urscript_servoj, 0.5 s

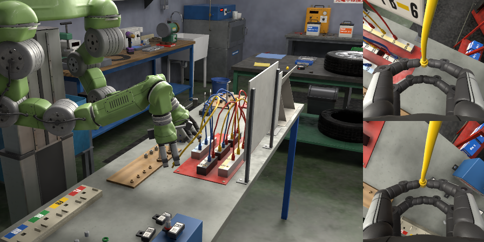R joints -27 -22 90 45 48 -130 128, 474 11 171, 13 10 -99, 59 -81 0, 9, tips 18 -12 131, 18 12 131, -18 4 129, -18 -6 129. L joints -10 -53 79 90 12 -104 155, 472 216 183, 53 26 -81, 44 -90 0, 9, tips 19 13 130, 18 -12 130, -18 -5 129, -18 6 129. Torso joints 798. Base. Camera 1014 -971 720, -43 84 -34, 89 46 1
servoj([-0.4715, -0.3800, 1.5692, 0.7800, 0.8444, -2.2636, 2.2408]) # right
rq_move(237) # right
set_thumb([0.018, -0.012, 0.131]) # right
set_index([0.018, 0.012, 0.131]) # right
set_middle([-0.018, 0.004, 0.129]) # right
set_ring([-0.018, -0.006, 0.129]) # right
servoj([-0.1814, -0.9321, 1.3867, 1.5733, 0.2075, -1.8117, 2.7042]) # left
rq_move(236) # left
set_thumb([0.019, 0.013, 0.130]) # left
set_index([0.018, -0.012, 0.130]) # left
set_middle([-0.018, -0.005, 0.129]) # left
set_ring([-0.018, 0.006, 0.129]) # left
set_torso([0.798])
set_base([0.000, 0.000, 0.0000])

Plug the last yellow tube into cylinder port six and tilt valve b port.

servoj([-0.4781, -0.3616, 1.5545, 0.7696, 0.8365, -2.2529, 2.2399]) # right
rq_move(255) # right
set_thumb([0.018, 0.006, 0.117]) # right
set_index([0.021, -0.017, 0.106]) # right
set_middle([-0.018, -0.022, 0.107]) # right
set_ring([-0.018, 0.020, 0.107]) # right
servoj([-0.1056, -0.8268, 1.3875, 1.4471, 0.2632, -1.8110, 2.6516]) # left
rq_move(255) # left
set_thumb([0.018, 0.005, 0.125]) # left
set_index([0.017, 0.001, 0.122]) # left
set_middle([-0.018, 0.006, 0.122]) # left
set_ring([-0.018, -0.005, 0.122]) # left
set_base([0.000, 0.000, 0.0001])
